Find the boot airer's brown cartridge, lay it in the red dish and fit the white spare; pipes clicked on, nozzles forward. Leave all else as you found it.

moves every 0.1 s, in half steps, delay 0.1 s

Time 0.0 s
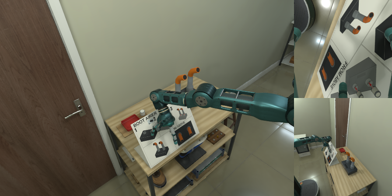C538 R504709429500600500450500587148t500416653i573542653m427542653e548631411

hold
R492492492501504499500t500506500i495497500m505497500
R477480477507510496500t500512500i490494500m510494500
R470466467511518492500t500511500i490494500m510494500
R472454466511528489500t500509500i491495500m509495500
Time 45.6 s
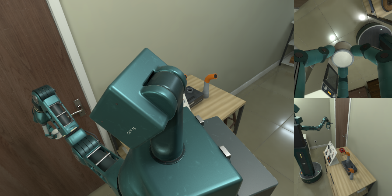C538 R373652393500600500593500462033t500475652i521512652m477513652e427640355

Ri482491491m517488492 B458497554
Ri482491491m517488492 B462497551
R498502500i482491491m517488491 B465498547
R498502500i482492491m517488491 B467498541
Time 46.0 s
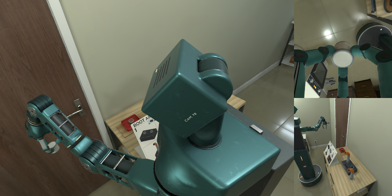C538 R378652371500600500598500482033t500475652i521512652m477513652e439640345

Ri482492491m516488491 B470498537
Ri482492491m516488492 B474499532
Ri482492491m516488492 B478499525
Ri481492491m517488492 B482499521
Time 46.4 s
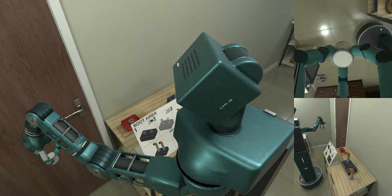C538 R383652360500600500600500494033t500475652i521512652m477513652e446640341

R496502500i481492491m517488492 B485499518
R498502502i481492491m517488491 B489499513
Ri482492491m517488491 B493499509
Ri482492491m516488491 B496499505
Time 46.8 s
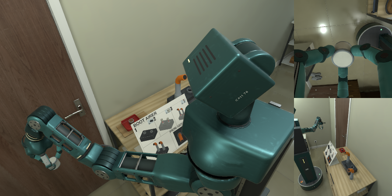C538 R385653356500600500600500500033t500475652i521512652m477513652e449640340

R498500498i482492491m516488491 B497499503
Ri482492491m516488492 B493499501
Ri481492491m516488492 B485499501
Ri481492491m517488492 B476499498
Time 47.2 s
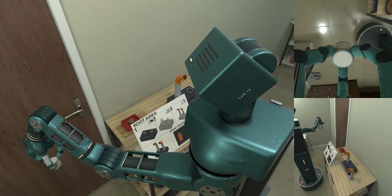C538 R386653355500600500600500501033t500475652i521512652m477513652e451640341

Rt499513495i481492491m517488492 B468500493
Ri481492491m517488491 B461500490
Rt499512495i481492491m517488491 B455501490
Rt499512495i482492491m516488491 B449501490
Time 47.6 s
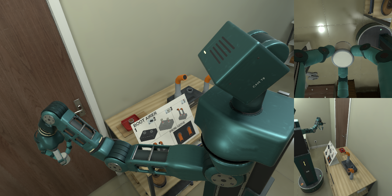C538 R398653364500600500600500502033t500475652i521512652m477513652e464640352

Rt499512495i482492491m516488491 B444501492
Rt499512495i482492491m516488491 B440502493
Ri481492491m517488491 B436502493
Rt499513495i481492491m517488491 B433502496
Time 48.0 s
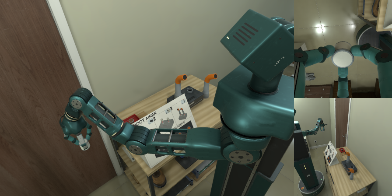C538 R417653383500600500600500501033t500475652i521512652m477513652e484640370

Rt499513495i481491491m517487491 B431502498
Rt499513495i481492491m517487491 B430502498
Rt499513495i481492491m517487491 B429502499
Rt499513495i481492491m517488491 B430502501
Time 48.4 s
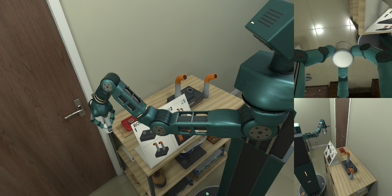C538 R438653401500600500600500500033t500475652i521512652m477513652e501640386

Ri481492491m517488491 B432501502
Rt499512495i481492491m517488491 B435501503
Rt499512495i482492491m516488491 B438501502
Rt499512495i482492491m516488491 B443501502
